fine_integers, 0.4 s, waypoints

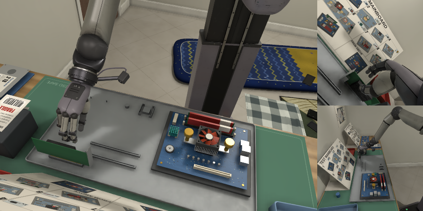R 501 -514 907, 26 -12 -96, 93 -23 28, 29, tips 13 18 105, 20 60 105, 5 60 106, -8 34 55. Base. Camera 832 -347 1361, -69 4 -73, 0 100 6
50068,-51364,90699,22725,17657,1940,2910,1253,1843,10465,2039,6047,10509,492,5979,10556,-832,3376,5512,0,0,0

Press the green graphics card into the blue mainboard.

50841,-55713,89349,23674,18101,1737,2898,1268,1837,10467,2037,6051,10507,476,5993,10552,-836,3446,5475,2,12,1
